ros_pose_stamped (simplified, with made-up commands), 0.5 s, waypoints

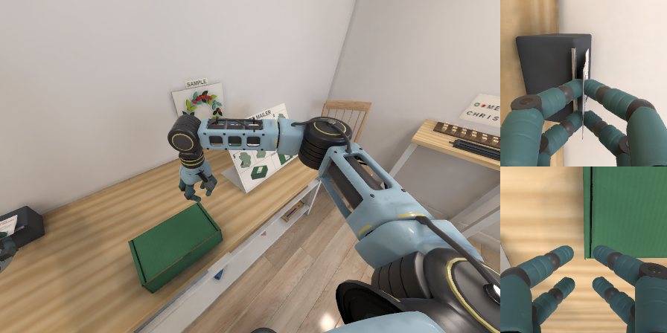R 523 -65 964, 10 2 -99, -22 98 0, 17, tips 18 -17 131, 19 17 131, -19 17 131, -19 -17 131. L 682 511 891, 92 32 -21, 20 6 98, 0, tips 19 5 130, 19 -5 130, -19 -5 131, -19 5 131. Base. Camera 131 -38 1372, 68 -36 -64, -47 -88 0
right_pose: {position: {x: 0.5231, y: -0.0647, z: 0.9644}, orientation: {x: -0.109, y: 0.993, z: 0.005, w: 0.052}}
right_gripper: {position: 0.0175}
right_thumb: {thumb_x: 0.0184, thumb_y: -0.0169, thumb_z: 0.1310}
right_index: {index_x: 0.0186, index_y: 0.0167, index_z: 0.1308}
right_middle: {middle_x: -0.0186, middle_y: 0.0169, middle_z: 0.1311}
right_ring: {ring_x: -0.0186, ring_y: -0.0171, ring_z: 0.1309}
left_pose: {position: {x: 0.6824, y: 0.5112, z: 0.8906}, orientation: {x: 0.452, y: 0.633, z: 0.513, w: 0.363}}
left_gripper: {position: 0.0000}
left_thumb: {thumb_x: 0.0186, thumb_y: 0.0054, thumb_z: 0.1298}
left_index: {index_x: 0.0186, index_y: -0.0049, index_z: 0.1301}
left_middle: {middle_x: -0.0186, middle_y: -0.0051, middle_z: 0.1308}
left_ring: {ring_x: -0.0186, ring_y: 0.0053, ring_z: 0.1308}
base: {forward: 0.0000, left: 0.0000, turn_left: 0.000}

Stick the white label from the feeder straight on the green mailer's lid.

right_pose: {position: {x: 0.5220, y: -0.0651, z: 0.9650}, orientation: {x: -0.109, y: 0.993, z: 0.005, w: 0.053}}
right_gripper: {position: 0.0172}
right_index: {index_x: 0.0186, index_y: 0.0168, index_z: 0.1307}
right_middle: {middle_x: -0.0186, middle_y: 0.0170, middle_z: 0.1311}
right_ring: {ring_x: -0.0186, ring_y: -0.0167, ring_z: 0.1308}
left_pose: {position: {x: 0.6240, y: 0.4912, z: 0.9646}, orientation: {x: 0.451, y: 0.632, z: 0.513, w: 0.367}}
left_thumb: {thumb_x: 0.0186, thumb_y: -0.0131, thumb_z: 0.1192}
left_index: {index_x: 0.0186, index_y: 0.0208, index_z: 0.1123}
left_middle: {middle_x: -0.0186, middle_y: 0.0229, middle_z: 0.1117}
left_ring: {ring_x: -0.0186, ring_y: -0.0247, ring_z: 0.1099}
base: {forward: 0.0000, left: -0.0001, turn_left: 0.000}
